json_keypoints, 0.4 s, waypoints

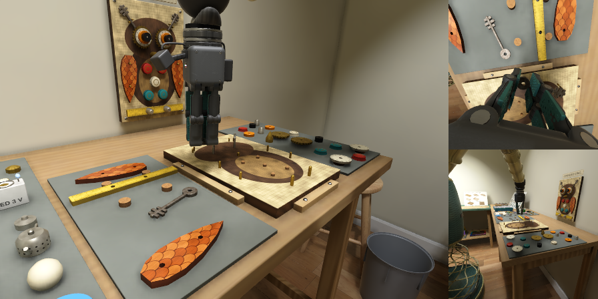R 649 -75 875, 0 0 -100, 91 -41 0, 21. Camera 288 202 1008, 69 -64 -34, -67 -74 3
{"arm": {"points": [648.8, -75.4, 994.8, 630.5, -66.6, 874.8, 667.5, -83.4, 874.8]}}

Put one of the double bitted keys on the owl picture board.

{"arm": {"points": [698.0, -199.4, 991.6, 689.2, -194.1, 871.6, 706.1, -205.0, 871.6]}}
